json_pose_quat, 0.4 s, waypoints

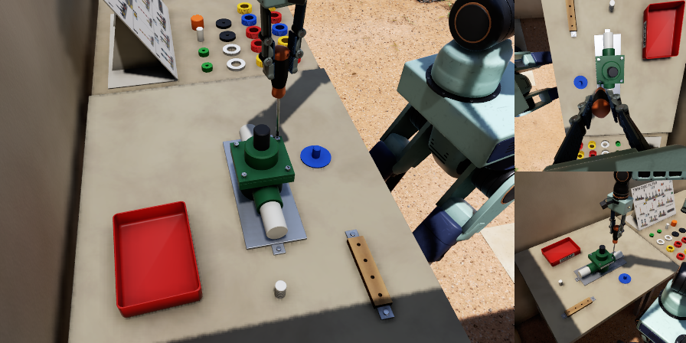R 421 -72 277, 0 0 -100, 100 1 0, 32. Base. Camera 726 516 717, -27 -62 -74, -92 40 1
{"arm": {"position": [0.421, -0.072, 0.277], "rotation": [0.002, 0.703, 0.711, -0.001], "gripper": 0.032}, "base": [0.000, 0.000, 0.000]}

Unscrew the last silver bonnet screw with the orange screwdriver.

{"arm": {"position": [0.419, -0.071, 0.278], "rotation": [0.000, 0.944, 0.330, 0.002], "gripper": 0.024}}
